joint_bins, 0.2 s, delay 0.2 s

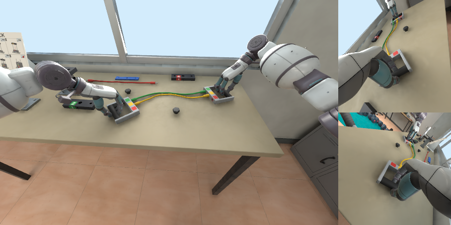R joints 107 43 -59 61 107 -97 -86, 843 -347 20, 1 0 -100, -23 97 0, 20, tips 21 40 153, 30 80 155, 6 81 154. L joints 119 69 -89 114 94 -49 -13, 686 249 24, 1 -1 -100, -57 82 -1, 20, tips 22 -39 153, 30 -79 155, 5 -80 154. Torso joints 289. Base. Camera 256 -2 441, 71 -2 -71, -3 -100 0

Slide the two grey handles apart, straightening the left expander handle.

129 127 128 127 127 128 130 11 128 128 128 128 128 128 128 128 128 126 124 132 114 147 118 92 10 128 128 128 128 128 128 128 128 128 128 128 128 128
